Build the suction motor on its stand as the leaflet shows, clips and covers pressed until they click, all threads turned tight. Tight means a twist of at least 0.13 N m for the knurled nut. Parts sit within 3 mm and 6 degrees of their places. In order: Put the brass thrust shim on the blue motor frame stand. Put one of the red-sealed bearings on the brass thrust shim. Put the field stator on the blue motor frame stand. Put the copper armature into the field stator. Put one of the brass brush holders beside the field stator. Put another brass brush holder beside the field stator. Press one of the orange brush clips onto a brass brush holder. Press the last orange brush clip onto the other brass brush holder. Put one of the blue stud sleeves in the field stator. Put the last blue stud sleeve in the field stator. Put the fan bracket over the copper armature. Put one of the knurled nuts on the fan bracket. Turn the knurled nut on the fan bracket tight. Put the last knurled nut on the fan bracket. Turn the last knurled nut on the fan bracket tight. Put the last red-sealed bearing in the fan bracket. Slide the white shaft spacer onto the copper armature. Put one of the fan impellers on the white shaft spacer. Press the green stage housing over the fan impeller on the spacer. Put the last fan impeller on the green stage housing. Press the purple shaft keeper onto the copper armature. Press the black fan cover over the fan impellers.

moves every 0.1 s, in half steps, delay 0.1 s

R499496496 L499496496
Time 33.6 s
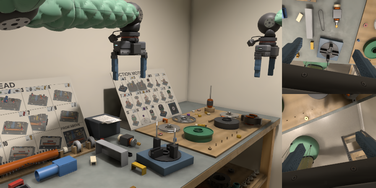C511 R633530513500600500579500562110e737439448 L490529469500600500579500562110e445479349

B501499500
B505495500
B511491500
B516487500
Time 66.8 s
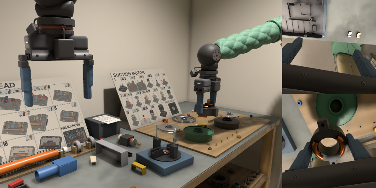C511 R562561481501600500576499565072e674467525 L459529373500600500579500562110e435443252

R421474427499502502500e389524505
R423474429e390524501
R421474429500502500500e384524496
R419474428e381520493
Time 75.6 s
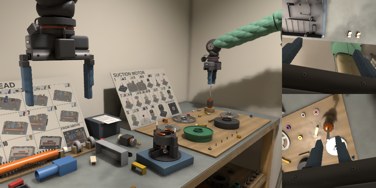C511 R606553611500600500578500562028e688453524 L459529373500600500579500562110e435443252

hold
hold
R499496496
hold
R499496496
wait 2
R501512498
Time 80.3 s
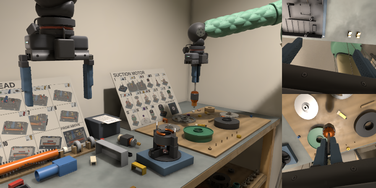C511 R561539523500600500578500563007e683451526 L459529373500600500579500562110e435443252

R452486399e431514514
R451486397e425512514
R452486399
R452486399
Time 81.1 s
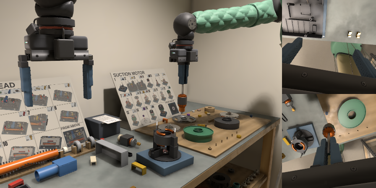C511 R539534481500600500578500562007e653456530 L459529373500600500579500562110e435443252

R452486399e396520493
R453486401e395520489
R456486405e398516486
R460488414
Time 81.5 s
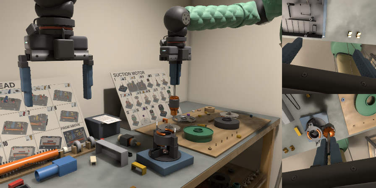C511 R529532460500600500578500562007e632459529 L459529373500600500579500562110e435443252

R470490432
R483504455
R494516479
R501524496
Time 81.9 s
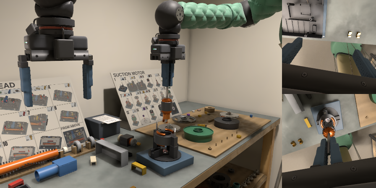C511 R521532445500600500578500563007e617463526 L459529372500600500579500562110e435443253

R504524499
R504514501
hold
hold
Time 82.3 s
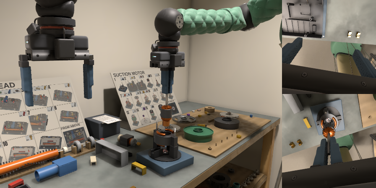C511 R521537444500600500578500563007e617466525 L459529373500600500579500562110e435443253

hold
hold
hold
R504496501
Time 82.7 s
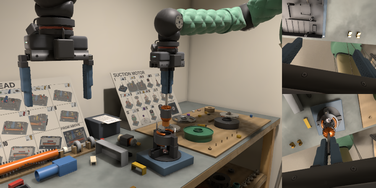C511 R521537444500600500578500563007e617466525 L459529372500600500579500562110e435443252

R505496503
hold
hold
hold
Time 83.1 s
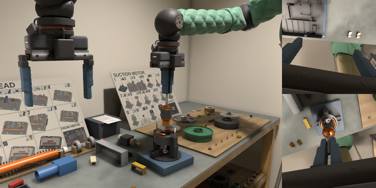C511 R521537445500600500578500563007e617466525 L459529373500600500579500562110e435443253

R504514499
R504530499
R503544497e494522493
R501544498e491522492
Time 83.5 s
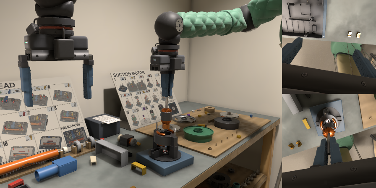C511 R521540445500600500578500563007e617468524 L459529372500600500579500562110e435443252

R502538499e493522492
R502526499501500502500e496518493
R506522498e496514495
R506522498e494512495
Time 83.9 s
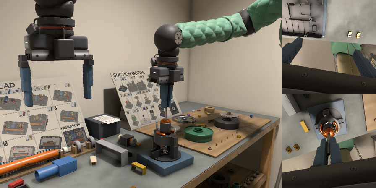C511 R521549445500600500578500563007e617472523 L459529373500600500579500562110e435443253

R504524499
R502524499
R502520501
R502514501
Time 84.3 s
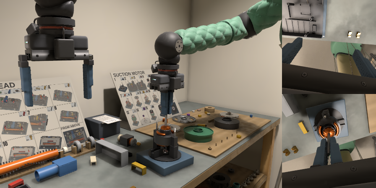C511 R521555444500600500578500563007e617475522 L459529373500600500579500562110e435443252

R504510499
R504508499
hold
R502498499
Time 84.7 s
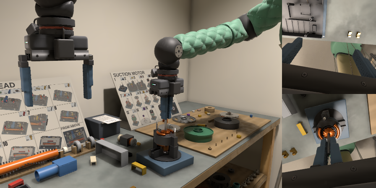C511 R521558445500600500578500563007e618477522 L459529373500600500579500562110e435443252

hold
hold
R504500499500500500516
hold
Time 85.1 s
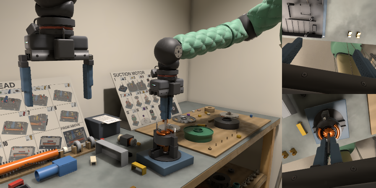C511 R521558445500600500578500563007e617477522 L459529373500600500579500562110e435443252

hold
hold
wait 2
R502480499
R502460501
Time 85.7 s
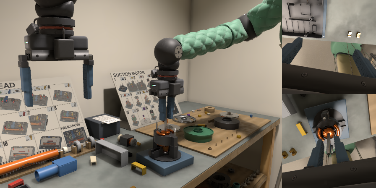C511 R521559444500600500578500563023e617477522 L459529373500600500579500562110e435443253

R505434503e495464510
R509424510
R523432537500504500500
R540458567500506500500
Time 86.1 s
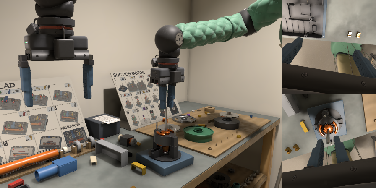C511 R521547446500600500578500563023e618470524 L459529373500600500579500562110e435443253

R551488589500508500500e585474519
R558512598500510500500e592482515
R558526600500512500500e590488509
R556526598500510500500
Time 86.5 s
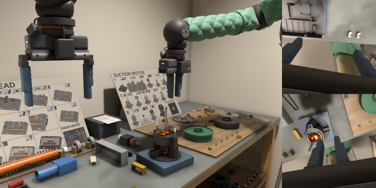C511 R531544462500600500581500558023e636465528 L459529373500600500579500562110e435443253

R556526598500510500500
R558526598500510500500
R557524596500510500500e572490496
R556524600502510499503e567488495
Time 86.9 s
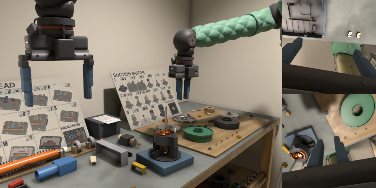C511 R542550483500600500586500552023e656463528 L459529373500600500579500562110e435443252

R556526600502510499500e563490494
R558528600500512500500e558494492
R558526600500512500500e554494491
R556524600500510500500e547494490
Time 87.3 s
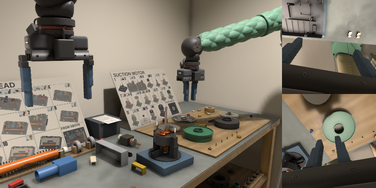C511 R553556504500600500589500545026e671461527 L459529373500600500579500562110e435443252

R555526596500510500500e539498491
R557526596502510499500e535498492
R558526598502510501500e531502491
R556526598501510502500e525500493
